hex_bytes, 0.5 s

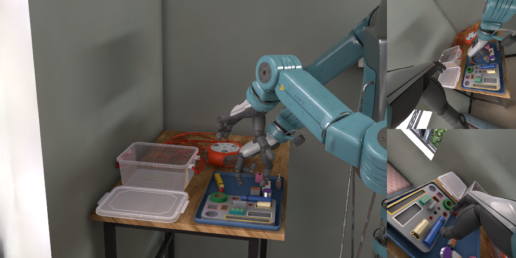R 159 530 1218, -3 100 -2, -99 -2 11, 26, tips 15 18 124, 15 75 125, 7 44 74. L 118 374 1031, 0 100 0, 56 0 -83, 96, tips 15 36 106, 21 -129 107, 4 -130 108. Base. Camera 598, 0 30 95, 100 -1 0

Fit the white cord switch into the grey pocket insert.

3EA6388647FE7C87E7DDD80088B7F380E7697F48007FE7EE800800800800800800000800800800800800800800800800800800800
